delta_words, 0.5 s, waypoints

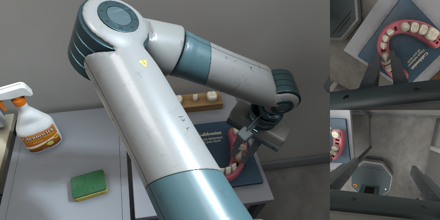R 453 483 460, 0 100 0, 100 0 3, 128. L 200 668 380, -7 100 3, -82 -8 57, 22. Camera 1506, 0 78 62, 100 0 0

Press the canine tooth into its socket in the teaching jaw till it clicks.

R right 0 L down 38 near 1 tipaway 0 close 3
